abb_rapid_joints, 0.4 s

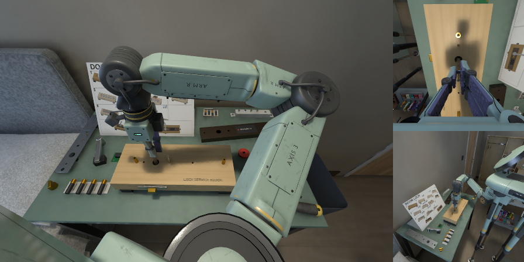R joints 18 104 -66 130 -63 99 7, 430 248 154, 0 -1 -100, 94 35 0, 7. Torso joints 610. Base. Head 22 48. Camera 229 29 538, 62 25 -74, 37 -93 0
MoveAbsJ [18.4,104.4,-65.6,130.4,-62.7,98.7,6.8], vmax, fine, tool0;
g_MoveTo 6.8;
Set_torso [610.2];
Set_base [0.0,0.0,0.0];
Set_head [22.0,48.1];

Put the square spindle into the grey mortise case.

MoveAbsJ [18.5,103.8,-66.8,131.3,-63.9,98.0,6.9], vmax, fine, tool0;
g_MoveTo 0.0;
Set_base [-0.1,-0.1,0.0];
Set_head [21.8,48.0];
